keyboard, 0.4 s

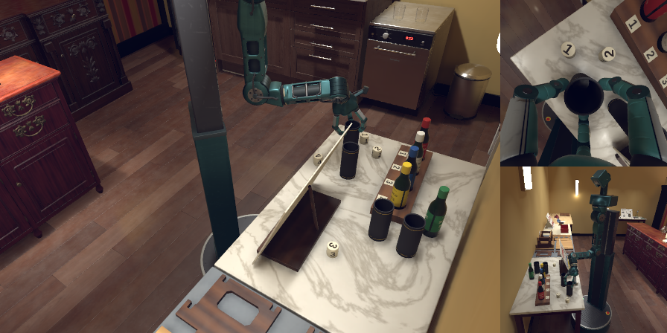R 327 830 1201, 33 94 4, -13 9 -99, 53, tips 0 -35 152, 30 17 152, -30 18 152. Base. Camera 946, -4 64 77, 100 7 0

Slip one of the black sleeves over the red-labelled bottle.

> d3 r31 s1 e1 x15
